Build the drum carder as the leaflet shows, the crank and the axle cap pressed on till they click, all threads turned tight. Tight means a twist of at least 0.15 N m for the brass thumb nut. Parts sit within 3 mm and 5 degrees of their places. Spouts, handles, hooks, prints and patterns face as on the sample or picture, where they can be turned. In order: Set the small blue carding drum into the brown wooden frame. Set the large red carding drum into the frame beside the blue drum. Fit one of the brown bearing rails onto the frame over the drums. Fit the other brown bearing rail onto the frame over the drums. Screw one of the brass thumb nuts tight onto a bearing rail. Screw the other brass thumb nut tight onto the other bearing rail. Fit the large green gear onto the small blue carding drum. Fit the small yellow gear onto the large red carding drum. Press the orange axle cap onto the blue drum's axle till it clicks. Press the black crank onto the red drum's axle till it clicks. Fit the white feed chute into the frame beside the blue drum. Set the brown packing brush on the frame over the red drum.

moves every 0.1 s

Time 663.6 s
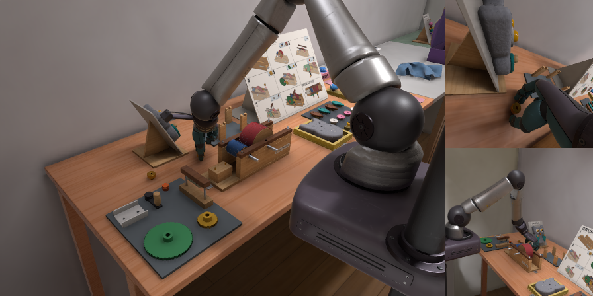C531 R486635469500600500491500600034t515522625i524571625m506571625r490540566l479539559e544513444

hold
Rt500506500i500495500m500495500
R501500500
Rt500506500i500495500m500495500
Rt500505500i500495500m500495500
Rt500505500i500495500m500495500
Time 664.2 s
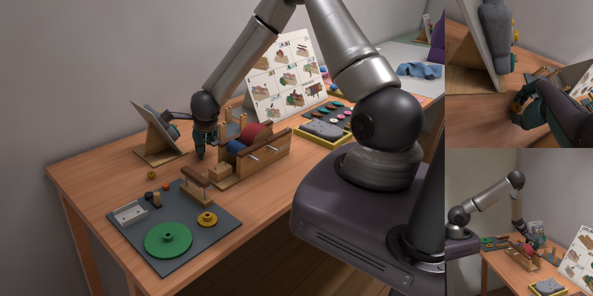C531 R486636469500600500491500600021t515529625i524565625m506565625r490540566l479539559e544514444

Rt500502500i500497500m500495500
Rt500504498m500499499
R501499499t501512496i499495498m500496498r500500498l500500499
R501492499t501519494i499492497m499493497r500500497l500500497
R501481499t502519494i498491497m499492497r500500497
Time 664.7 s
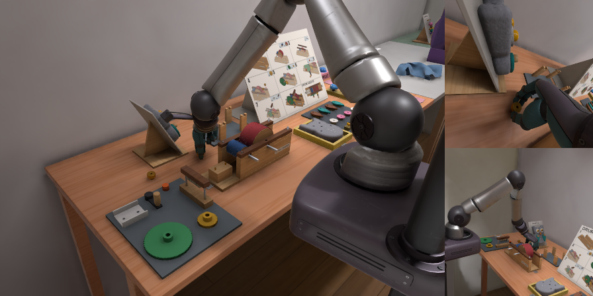C531 R486635469500600500491500600017t515531624i524564625m506563625r490540564l479539558e544513444

R504464500503498502500r500500497l501501497
R511450500505495504500m500492496r500500497
R525441500508490507500i499490497r500500497l501501498e543453469
R541440501511487508500r500500497l500500498
R556447502512484506500
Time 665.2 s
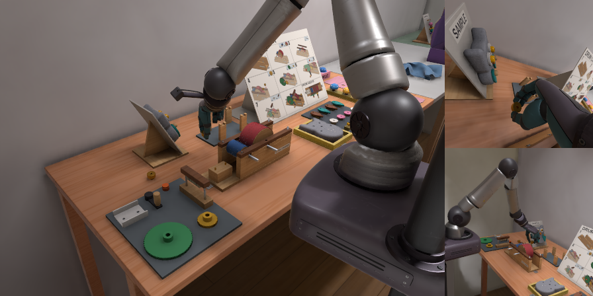C531 R490618470495600506484493598016t515532624i524564625m506563625r490540560l479540554e558497434

R565455502512483504500m500492497r500501497l500500498
R569464502509482500500
R569469502506482497500
R563477502503484495500r500501499l500501499
R554483502500487494500
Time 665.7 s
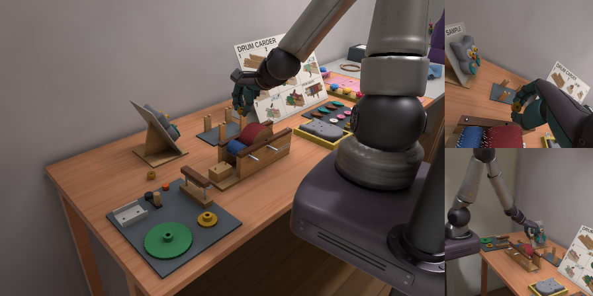C531 R520599472489598518458478588016t515532624i524563625m506563625r490541557l479540552e580482410

R548487503498489494500
R546490504496489493500r499501499l500501499
R549494504495489493500
R552497505493489493500
R550506506492490495500
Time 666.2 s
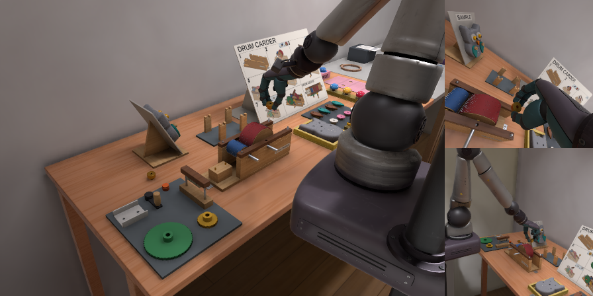C531 R538596472495599513444487582016t515532624i524563625m506563625r490542556l478542551e595481400

R543523505491490496500
R531536503492491497500
R517538502494493497500
R507528501496496498500
R501515500
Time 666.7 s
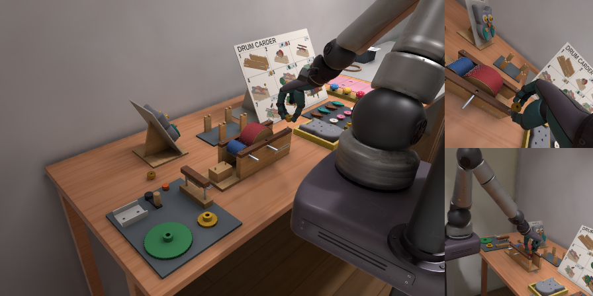C531 R553608474500600500433500574016t515532624i524563625m506563625r490542556l478542551e610490410

hold
hold
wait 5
R499499499
hold
hold
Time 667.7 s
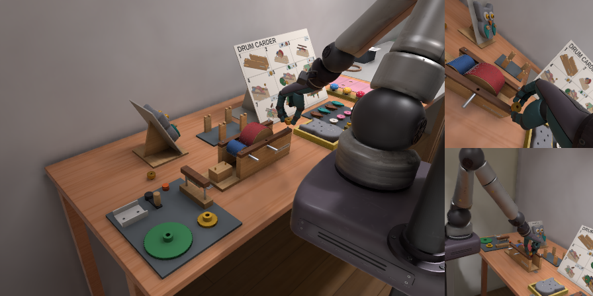C531 R552609474500600500433500574016t515532624i524563625m506563625r490542556l478542551e609490411

hold
R500503500
R500507500
R500510499
R500509499
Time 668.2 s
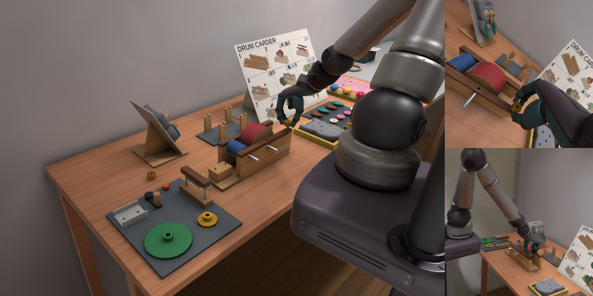C531 R552611474500600500432500574016t515532624i524563625m506563625r490542556l478542551e609491413

R500506499
hold
hold
hold
R499500499500510500500t504523492i498488496m499490496r500501500
R499501499500521500500t504525491i498487496
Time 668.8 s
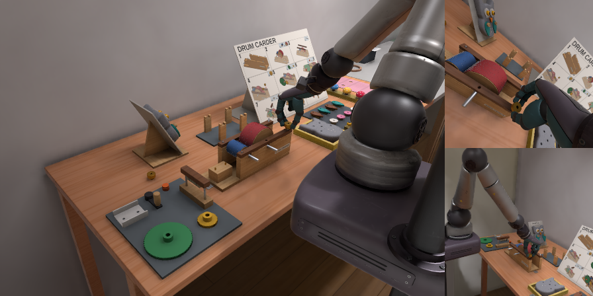C531 R552613474500600500433500574016t515531624i524563625m506562625r490542556l478542551e608491415

R499500499500531500500e439477496
R499500500500537500500e432479494
R500500500500540500500e434484494
R500500500501542499500e439489494
R500500500501542499500
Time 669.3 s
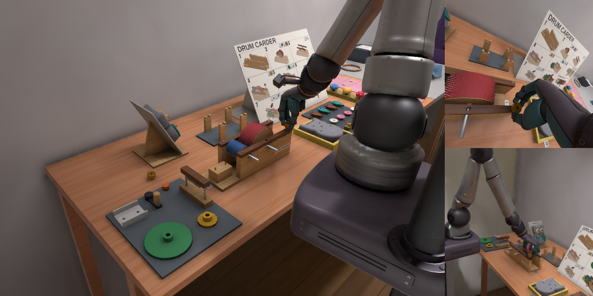C531 R552613473499600500480500598016t514531624i524562625m506562624r490543556l478542551e583483412

R500500500500543499500
R500500500500545499500t507526490e465501504
R500500500500546499500
R500500499499544499500
R500500499499537500500
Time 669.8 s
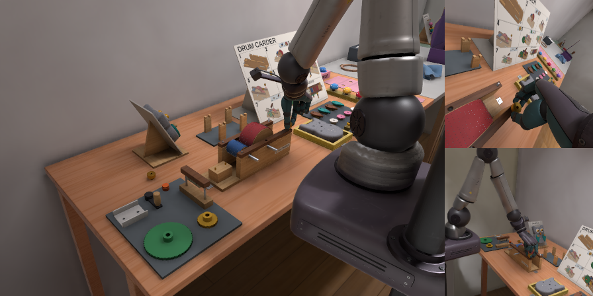C531 R552612473500600501537499593016t515531624i524562625m506561624r490543556l478542551e568484414

R500500499499524500500
hold
R500500500
hold
hold
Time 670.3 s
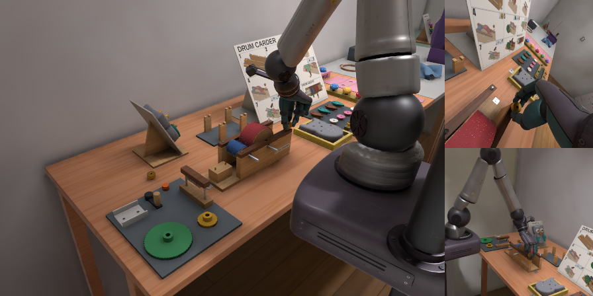C531 R552613473500600500561500579016t516532624i524563625m506562625r490543556l478542551e566485416

R501499502t503517495i498491497m500494498
R501499504t501504499i499498499m500498499
R499498509501497500500t500499500i500502500m500501500
R496499513501493500500t501498500i501504500m500504500
R496499517501490500500
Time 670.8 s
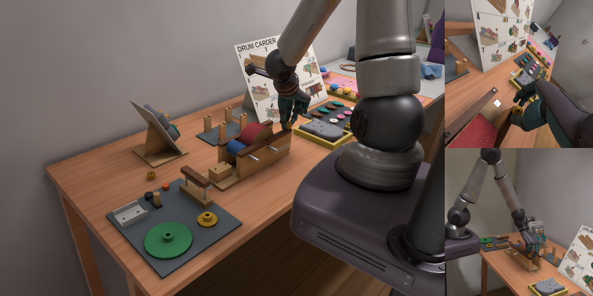C531 R551612475500600500558500581023t514526625i524564625m505563625r490543556l478542551e567485417

R501500518500490500500t502502499m500502500
R507500517500490500500i500501500
R512500513500490500500t500504499
R516499506500489500500t499506499
R517499499500489500500
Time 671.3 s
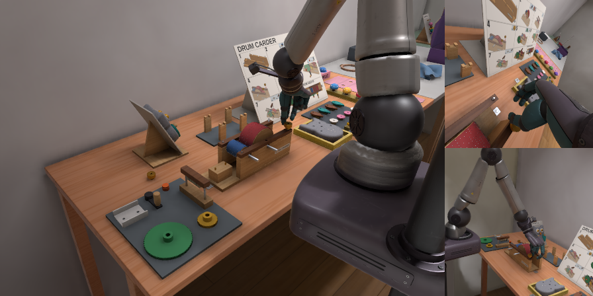C531 R554612482500600500544500590023t521528624i525567625m506565625r490543556l478542551e569485418

R516499492500489499500t495504499
R512500487500489500500t493500499
R505501483500489500500t493496500
R499501482500489500500t495493501
R492501483500489500500t497491502
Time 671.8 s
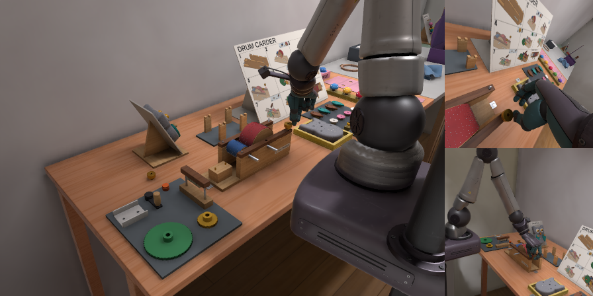C531 R557612478500600501531499595016t513535622i525567625m506565625r490543556l478542551e571483413

R486501486500489500500t500490502
R482501492500489500500t502491502
R480500499500489500500t504493502
R482500506500489500500t506496501
R487500512500489500500t506500501
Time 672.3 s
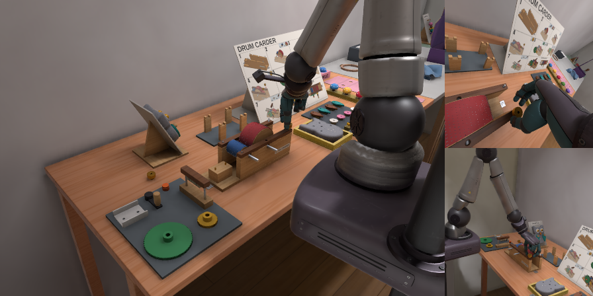C531 R550612476501600501514499599029t513522625i525567625m506565625r490543556l478542551e571483413

R493500515500490500500t505502500
R500500516500490500500t503504500
R506499515500490501500t502506499
R511500511500489501500t500507499
R516499505500489500500t498507499
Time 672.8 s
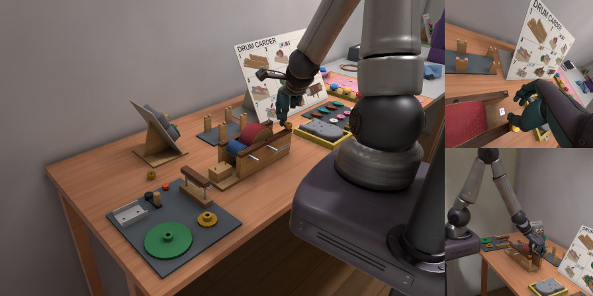C531 R550612482500600500498500600024t522527624i525567625m506565625r490543556l478542551e573484416

R518500498500490500500t495505499
R516500491500490500500t492501500
R511501485500489500500t492496500
R505501482500489500500t494492501
R499501480500489500500t496491502
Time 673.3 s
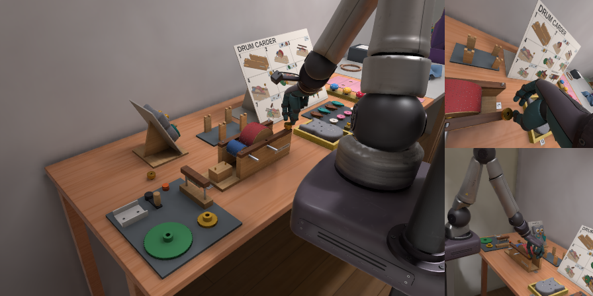C531 R555612479500600501485499599017t513534622i525567625m506565625r490543556l478542551e582484414

R491500481500489500500t499491502
R486500484500489501500t502493502
R481500491500489501500
R480500498500490500500t505497501
R482500507500490500500t504500500
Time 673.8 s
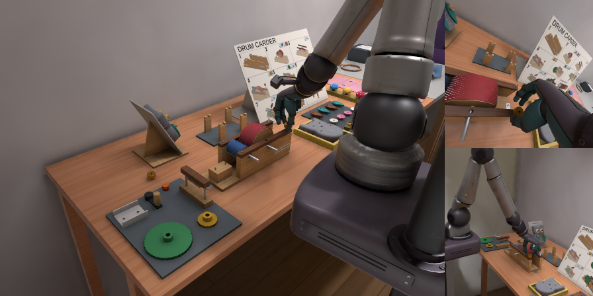C531 R549613474500600501468499595027t514524625i525567625m506565625r490543556l478542551e586484414

R486500513500490500500t502503500
R493500517500490500500t501503499
R500499518500490500500t500504499
R507499517500489500500t499505499
R514499513500489501500t497504499
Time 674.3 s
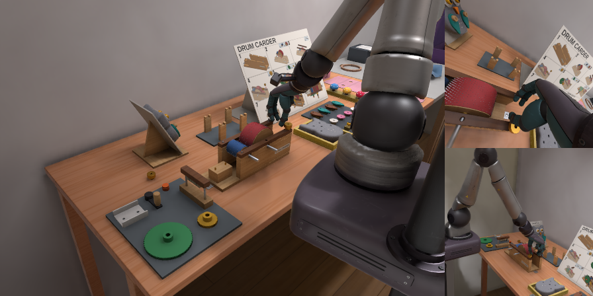C531 R546613481500600500454500589022t520529624i525567625m506565625r490543556l478542551e589487418

R519499506500489501500t495502500
R521500498500490500500t495499500
R518500490501490500500t495496501
R512500483500490500500t497495501
R505500480500489501500t499495501
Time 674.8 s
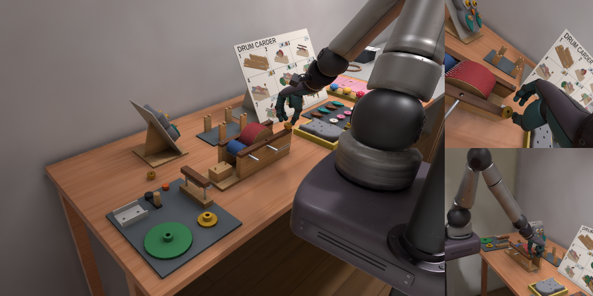C531 R553613480500600500442500581021t513530624i525567625m506565625r490543556l478542551e603491417

R498500479500489500500
R490500481500489500500t502496501
R484500485500490500500
R480500492500490500500t503499500
R480500499500490500500t503500500
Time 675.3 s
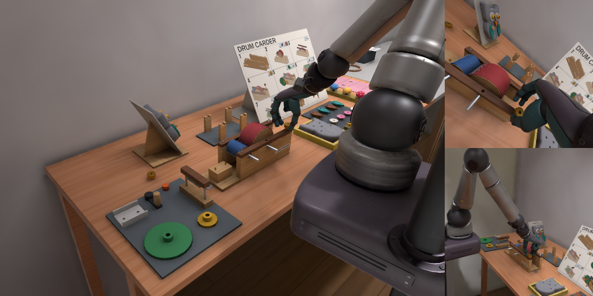C531 R548613473500600500429500570027t514524625i525567625m506565625r490543556l478542551e608492416

R482500507500489500500
R486500513500489500500t502503499
R493500517500490500500t501504499
R500500518500490500500t499505499
R509500516500490501500t497505499
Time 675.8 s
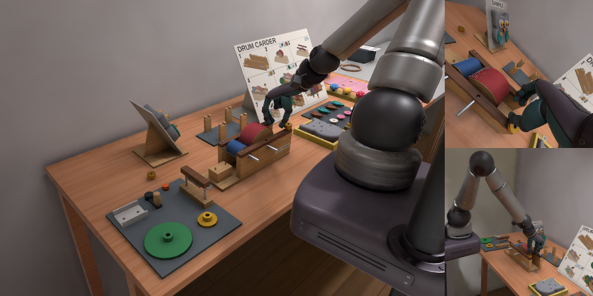C531 R544613477500600500420500560024t521527624i525567625m506565625r490543556l478542551e609496422

R515499512500489501500t495503499
R520500505500489500500t494499500
R521500497501489500500t495496501
R517500489500490500500t497494501
R512500483500490500500t499494501
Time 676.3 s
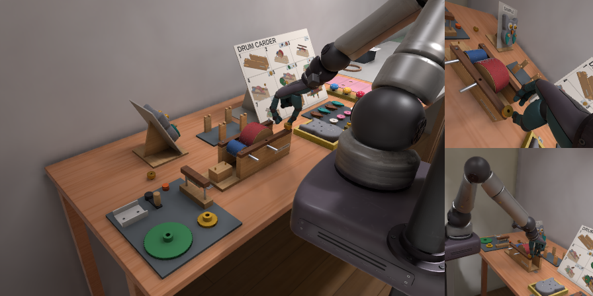C531 R550613479500600500411500546019t514532623i525567625m506565625r490543556l478542551e619501421

R505500479500490500500e511502491
R498500478500489500500t501495501e507501493
R491500480500489500500t503497501e502501499
R485499485500490500500t503499501
R481499492500490500500t503501500
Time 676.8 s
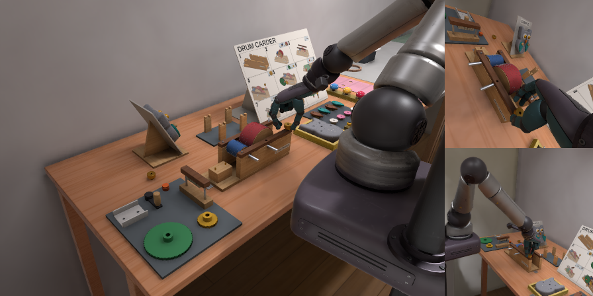C531 R549613471500600500405500531027t514524624i525567625m506565625r490543556l478542550e622502419

R480500499500490500500t501503500
R483500507500489500500t501504500
R487500513500489500500
R494500517500490500500t498505499
R501500519500490500500
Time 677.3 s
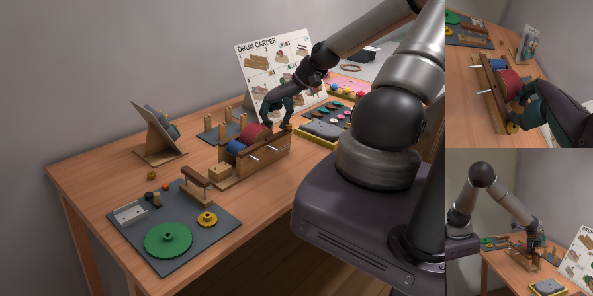C531 R543613474500600500401500516020t520531624i525566625m506565625r490543556l478542550e619505426

R510500516500490500500t494501499
R516500512500489500500t495497500
R519500504500489501500t496495501
R520500497500489501500t498493501
R517500488500490500500t500494501
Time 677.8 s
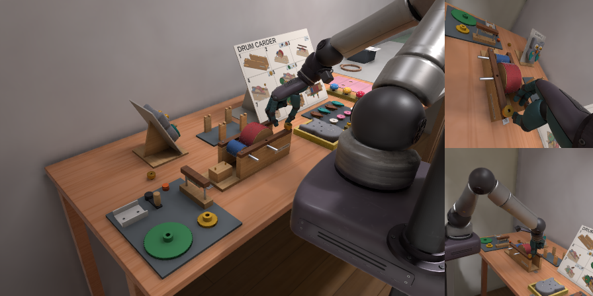C531 R548613478499600500400499501020t513531623i525566625m506565625r490543556l478542550e624510428

R514500484500490500500
R508500486t502496501
Rt502499501
R501500497t502501500r500499502l500499501
Rt501502500i499500500m500501500r500499504l501498505
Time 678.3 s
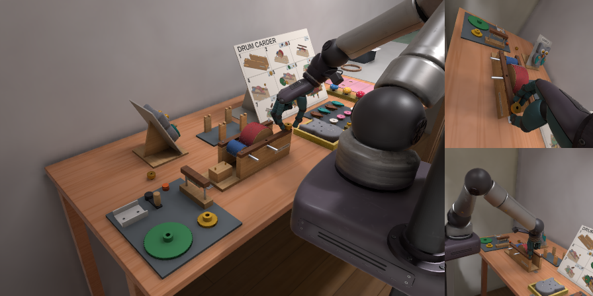C531 R552613474499600500400499492025t515526624i525566625m506565625r490542557l478541551e627511425

Rm501501500r500497505l500498504
Rr500499506l501499506
hold
Rr500501503l501499504
Rt500505500i500496500m500496500r500499503
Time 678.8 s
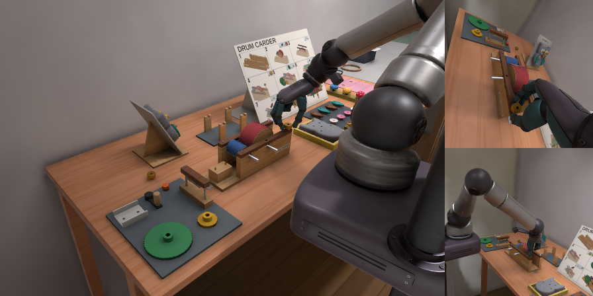C531 R552613474499600500400499492024t515527624i524567625m506566625r490541564l479539558e627511425

R500499500501501500500r500499502
R500499500500503500500t500502500i500496500m500496500
R500499499500504500500i499500500m499500500
R500500499500509500500t501511496i499495498m500496498r500500499l500501499
R500500499500519500500t502522493i499491497m500491496r500500497l500500498
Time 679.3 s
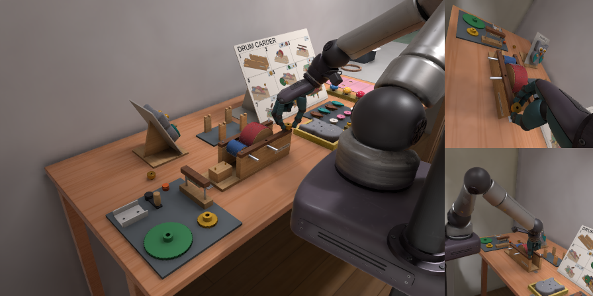C531 R552613474499600500400499499018t515530624i523563625m506563625r490540565l479539559e627510424

R500499500500533500500t503528489i498487496m500487495l501500497
R499499499500547500500i498487496m499488495r500500497l501501497
R499499499500556499500r500500497l501501497
R499499499500561499500r500500497
R499499500501560499500r500500497l500500498
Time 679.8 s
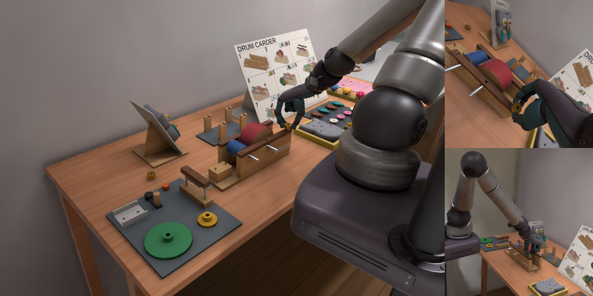C531 R552613473500600499425500566016t513531624i524561625m506562624r490540560l479540555e616497416

R499499500501555500500t506527489r500501497l500500498
R500499500501550500500e424470494
R500499500501546500500t506527489r500501498l500501498e427478495
R500499501501543499500e434485495
R500499500500532499500
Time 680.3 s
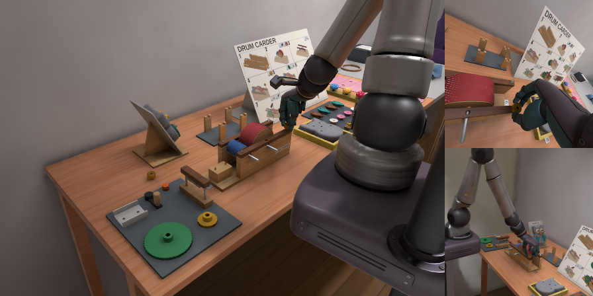C531 R552613473499600501486499599016t513531624i524561625m506562625r490541557l478541552e586484414

Rt507527490r499501499l500501499
hold
hold
Rr500502499
hold
R500499501500505500500
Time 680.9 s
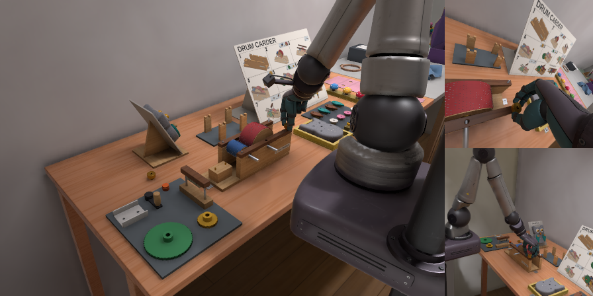C531 R552613473500600500495500600016t514531624i524562625m506562625r490543556l478542551e580483413

R500499501500516500500
R500499501501529500500e480501505
R500499502501543500500t508528489
R501499501500553500500
R501499500499560499500e479512524
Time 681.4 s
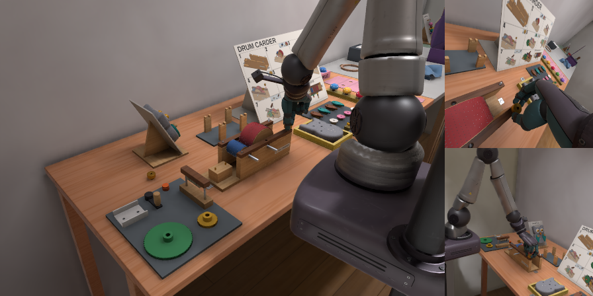C531 R552613474499600501530499595016t513530624i524560625m506562625r490543556l478542551e572484416

R501499500499563499500
R501499499499565499500
R501499499499564500500t514528489m499487494
R501499498499558500500t517528489
R501499498499548500500t519528489m499486494
